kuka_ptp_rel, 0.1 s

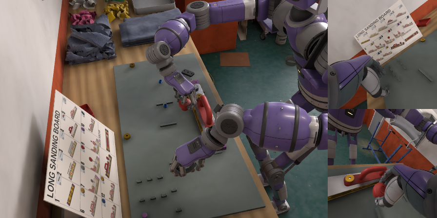R joints 113 18 -87 69 121 -82 -82, 504 14 107, 1 1 -100, -64 77 0, 40, tips 15 18 124, 24 73 125, 6 72 125, -10 42 56. L joints 136 70 -108 99 75 -55 35, 573 350 160, 0 0 -100, -100 1 0, 38, tips 15 -20 124, 24 -73 125, 6 -73 125, -10 -40 66. Torso joints 397. Base. Camera 695 855 915, -9 -71 -70, -98 19 -7

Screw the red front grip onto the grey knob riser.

R: PTP_REL {A1 0.60, A2 2.05, A3 0.04, A4 1.90, A5 0.40, A6 -3.93, A7 -4.37}
R: GRIP(25.0)
L: PTP_REL {A1 0.09, A2 0.02, A3 0.05, A4 0.02, A5 0.04, A6 -0.08, A7 -0.03}
